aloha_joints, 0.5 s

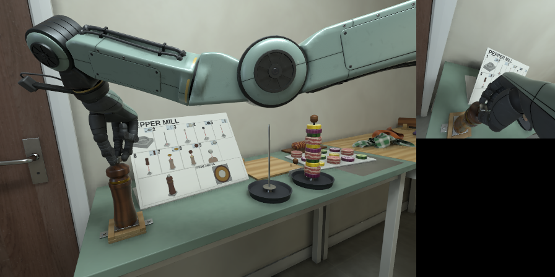R joints -20 69 39 -40 -109 85, 810 136 202, 1 0 -100, 21 -98 1, 13, tips 19 40 148, 32 74 150, 8 70 149, -13 52 68. Torso joints 589. Base. Camera 404 488 325, 40 -90 -19, -92 -39 -6
[-0.354, 1.210, 0.685, -0.691, -1.904, 1.485, 0.11, 0.019, 0.040, 0.148, 0.032, 0.074, 0.150, 0.008, 0.070, 0.149, -0.013, 0.052, 0.068, 0.589, 0.000, 0.000, 0.000]

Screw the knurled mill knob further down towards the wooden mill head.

[-0.353, 1.216, 0.674, -0.685, -1.907, 1.482, 0.00, 0.024, 0.071, 0.135, 0.027, 0.056, 0.143, 0.007, 0.056, 0.142, -0.013, 0.052, 0.068, 0.588, 0.000, 0.000, 0.000]
